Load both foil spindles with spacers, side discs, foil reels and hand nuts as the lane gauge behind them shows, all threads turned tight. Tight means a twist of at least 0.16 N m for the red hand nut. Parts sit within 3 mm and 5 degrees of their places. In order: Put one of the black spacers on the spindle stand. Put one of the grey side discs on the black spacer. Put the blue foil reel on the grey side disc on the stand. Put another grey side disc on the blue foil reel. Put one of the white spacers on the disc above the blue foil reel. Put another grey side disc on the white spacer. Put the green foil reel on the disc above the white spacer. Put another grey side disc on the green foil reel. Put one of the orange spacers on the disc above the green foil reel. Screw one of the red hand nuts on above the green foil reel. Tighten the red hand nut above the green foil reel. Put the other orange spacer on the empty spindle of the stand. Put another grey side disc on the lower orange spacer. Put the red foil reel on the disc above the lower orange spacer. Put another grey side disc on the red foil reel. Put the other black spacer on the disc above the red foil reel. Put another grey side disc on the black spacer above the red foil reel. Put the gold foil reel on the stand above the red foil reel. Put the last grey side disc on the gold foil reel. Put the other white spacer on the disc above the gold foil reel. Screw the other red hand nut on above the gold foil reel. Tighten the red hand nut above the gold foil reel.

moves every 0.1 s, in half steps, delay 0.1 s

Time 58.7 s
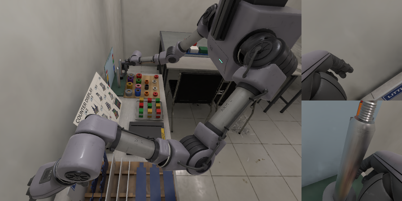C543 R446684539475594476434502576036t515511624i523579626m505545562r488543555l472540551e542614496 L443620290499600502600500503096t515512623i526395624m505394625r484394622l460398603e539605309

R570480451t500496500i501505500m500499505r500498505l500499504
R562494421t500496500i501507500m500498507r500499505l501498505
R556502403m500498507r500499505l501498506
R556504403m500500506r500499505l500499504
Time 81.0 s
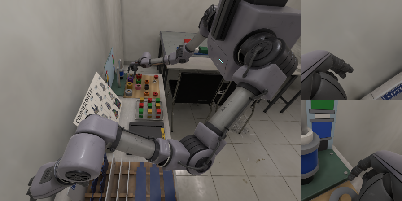C543 R464692547474594477440502580050t515500625i524588626m505543574r489540566l473538559e560618503 L444620290499600502600500503096t515512623i526395624m505394625r484394622l460398603e539605309

Rt500502500
Rt500502500
Rt500503500
R500508500t500503500i500499500
R499522502t500506500i500495500
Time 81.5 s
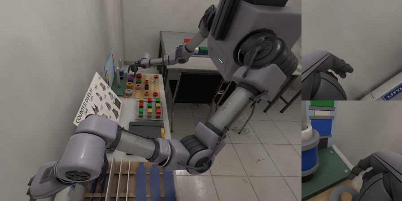C543 R464692548474594477440502580048t515502624i524589626m505543574r489540566l473538559e559618503 L443620290499600502600500503096t515512623i526395624m505394625r484394622l460398603e539605309

R497524501t500508500i499492500
R497514501t500511500i499490500
Rt500510500i499490500
Rt500504500i499490499
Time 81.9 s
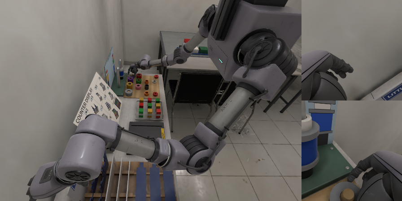C543 R464696548474594477440502580036t515511624i524581626m505543574r489540566l473538559e556618501 L443620290499600502600500503096t515512623i526395624m505394625r484394622l460398603e539605309

Rt500501500i500497499
Rt501506500i500493499m500500498r500500498l500500499
Rt501513499i499490499m500500497r500500497l500500497
Ri499489499m500500497
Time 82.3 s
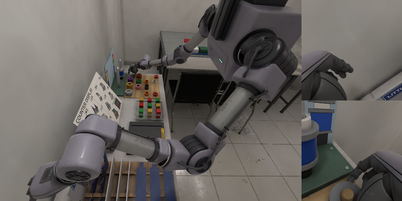C543 R464696548474594477440502580035t515511625i523578626m505543574r489540565l473538559e556618501 L443620290499600502600500503096t515512623i526395624m505394625r484394622l460398603e539605309

Rt501515498i499487498m500500497r500500497
Ri499486497m500500497r500500497l500500498
R500490500m500500497l500500498
R500474500m500500497r500500497l500500498
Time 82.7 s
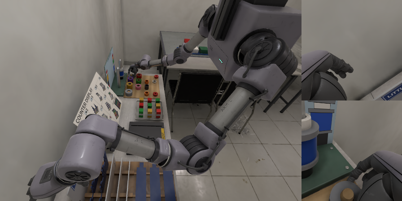C543 R464696548474594477440502580033t514513624i523578626m505544569r489540561l473538556e556618501 L443620290499600502600500503096t515512623i526395624m505394625r484394622l460398603e539605309

R499448502m500500497l500501498
R497420501
R496396500500498500500t503514499i499487498m500500497r500501498l500501498
R495390497
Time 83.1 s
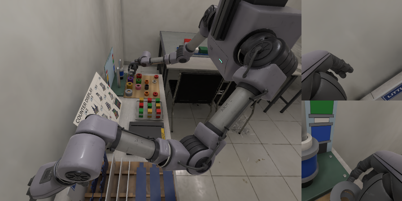C543 R464686548474594478440502580033t514512624i523577625m505544566r489540558l473539553e563617505 L444620290500600502600500503096t515512623i526395624m505394625r484394622l460398603e539605309

R490388494498496499500
R483388493498494499500m500501499r500501499l500501499
R473390487500494500500
R463398481500494500500
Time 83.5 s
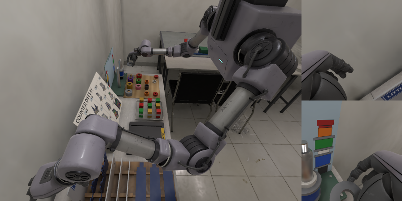C543 R462662547474594477438502578033t515512624i523577625m505544563r488542557l472539552e569611516 L444620290500600502600500503096t515512623i526395624m505394625r484394622l460398603e539605309

R444418470
R423448462498496499500
R420476458498496499500
R441494466
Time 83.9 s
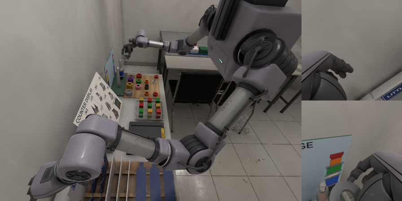C543 R451646541475594476436502577034t515512624i523577625m505545563r488542556l472540551e559609515 L444621290500600502600500503096t515512623i526395624m505394625r484394622l460398603e539605309

R469504482
R488504493
hold
hold
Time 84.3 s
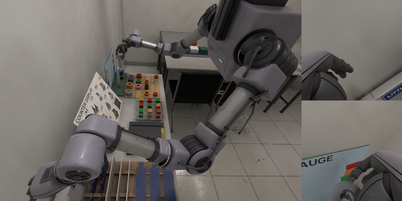C543 R442645536476594476435503576034t515512624i523577625m505545563r488542556l472540551e549611507 L443620290499600502600500503096t515512623i526395624m505394625r484394622l460398603e539605309

hold
hold
R500516500
R500536500
R501556498
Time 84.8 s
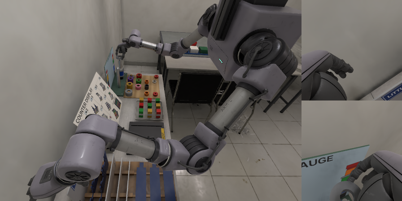C543 R442646536476594476435503576034t515512624i523577625m505545563r488542556l472540551e549611507 L443620290499600502600500503096t515512623i526395624m505394625r484394622l460398603e539605309

R501566498
R501576498
R500580500
R498562499
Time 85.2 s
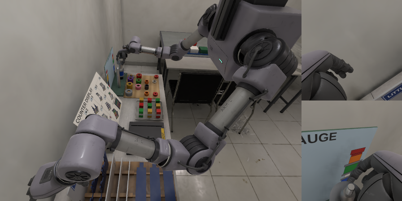C543 R442659536476594475435503576034t515512625i523577625m505545563r488542556l472540551e548614502 L444620290499600502600500503096t515512623i526395624m505394625r484394622l460398603e539605309

R498538499502500501500
R499516502
hold
hold
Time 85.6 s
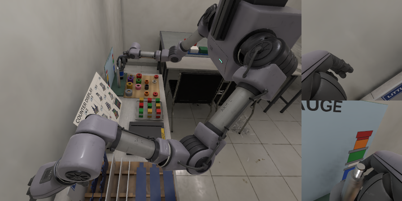C543 R442669536476594476435502576034t515512625i523577625m505545563r488542556l472540551e546615499 L444620290499600502600500503096t515512623i526395624m505394625r484394622l460398603e539605309

R502500501t501511499i499491499r500501500
R504498505t501504500i500497500r500501500
R513496514t500499500i500501500r500499500
R526496522r500499500
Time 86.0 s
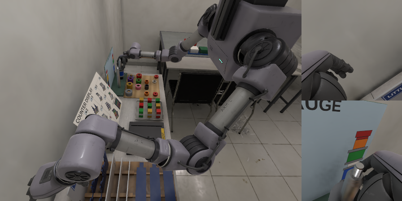C543 R443668536476594476435502576035t516511625i523578626m505545563r488543556l472540551e547615499 L443620289499600502600500503096t515512623i526395624m505394625r484394622l460398603e539605309

R552502526t499499500
R577514515i500502500m500500501r500500501l500500501
R590532492t500496500i501506500m500499505r500499505l500499504
R590544469t500496500i501507500m500500506r500498506l500499504
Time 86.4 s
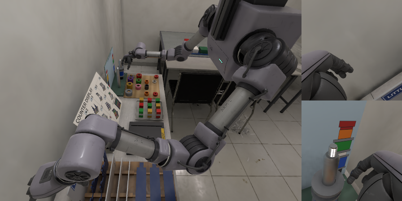C543 R455670540476594477435502576037t515510625i523579626m505544564r488542557l472540552e558616506 L443620290500600502600500503096t515512623i526395624m505394625r484394622l460398603e539605309

R587550458t500498500m500500506r500498506l500499505
R587550458m500500506r500499505l500499504
R585552461m500499505l500499503
R576550465l500499502
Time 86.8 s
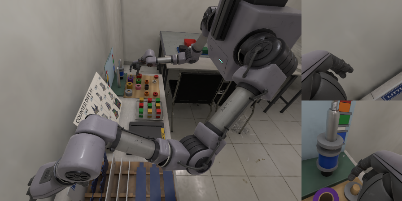C543 R473680532476594477435502576042t515507625i524585626m505544572r489540564l473538558e578619506 L444620290500600502600500503096t515512623i526395624m505394625r484394622l460398603e539605309

R552546475
R527536486r500500501
R507518495
R503506499
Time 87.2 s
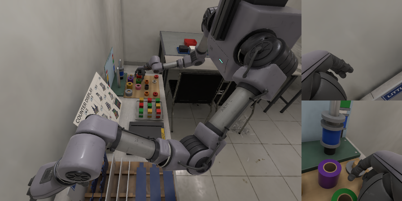C543 R483689528475594476435502576042t515507625i524586626m505543574r489540566l473537559e588620503 L443620290499600502600500503096t515512623i526395624m505394625r484394622l460398603e539605309

hold
hold
R499518502t500499500i500498500
R496532502t500503500i499494500
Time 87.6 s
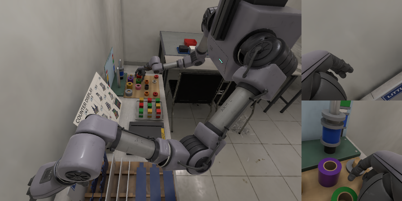C543 R483689528476594476435502576042t515507625i524585626m505543574r489540566l473537559e588621503 L443620290499600502600500503096t515512623i526395624m505394625r484394622l460398603e539605309

R497526501t500507500i499491500
Rt500510500i499490500
Rt500509500i499490500
Rt500508500i499490500
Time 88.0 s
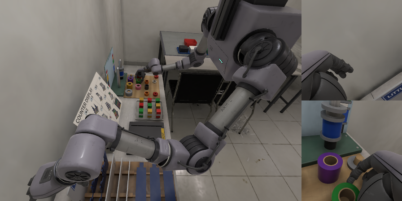C543 R482693528476594476435502576030t515514625i523575626m505543574r489540566l473537559e586622500 L443620290499600502600500503096t515512623i526395624m505394625r484394622l460398603e539605309

Rt500498500i500498500
Rt501502499i500495498m500500499r500501499l500500499
Rt501508499i499491498m500500497r500500497l500500497
R500498500t501511499i499491498
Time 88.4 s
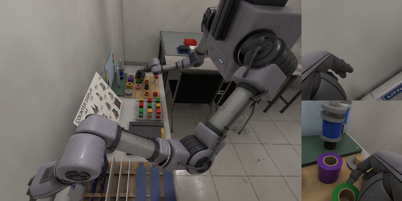C543 R483693528476594476435502576029t515513624i523573625m505543573r489540566l473538559e586622501 L443620290499600502600500503096t515512623i526395624m505394625r484394622l460398603e539605309

R498486499t501513498i499489498m500500497r500500497
R495468501t502513498i499488498m500500497r500500497l500500498
R484440504m500500497r500500497l500500498
R473416507m500500497r500500497l500500498
